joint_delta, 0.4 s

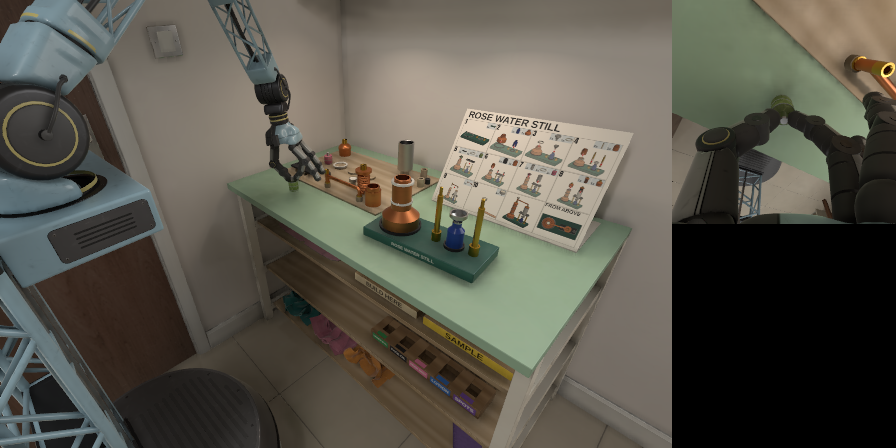R joints -17 45 2 105 -15 30 91, 694 174 827, 5 -10 -99, 50 -86 11, 7, tips 0 -16 175, 30 99 175, 0 14 178, -30 100 174. Torso joints 520. Base. Camera 16 -708 1285, 60 61 -52, 69 -73 -5

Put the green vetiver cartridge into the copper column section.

R501491501501503509497493t500505498i500498501m500490496r500495502 B500500500
